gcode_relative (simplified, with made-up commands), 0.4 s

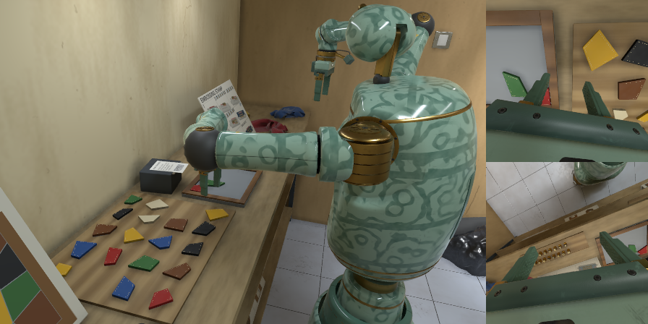R 307 -363 311, 0 0 -100, 0 100 0, 110. L 521 61 68, 1 0 -100, 7 100 0, 59. Base. Camera 31 909 585, 38 -83 -40, -90 -43 4

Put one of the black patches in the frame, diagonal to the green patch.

T2 G91 G1 X-26.5 Y59.5 Z0.0 A0.0 B0.3 C-39.6 S54.2
